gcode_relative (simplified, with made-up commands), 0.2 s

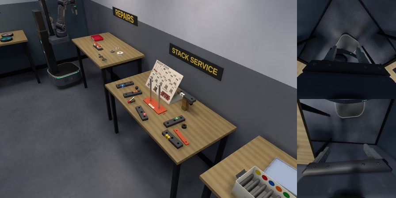R 366 -80 1133, 0 0 -100, 0 100 0, 110. L 339 239 1153, 0 0 -100, 47 -88 0, 62. Base. Camera -1073 -3379 1897, 55 60 -58, 74 -67 0

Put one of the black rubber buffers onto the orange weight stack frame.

T1 G91 G1 X1.5 Y0.8 Z-0.4
T2 G91 G1 X1.5 Y0.8 Z-0.6
M100 (base) 43.7 18.2 1.2
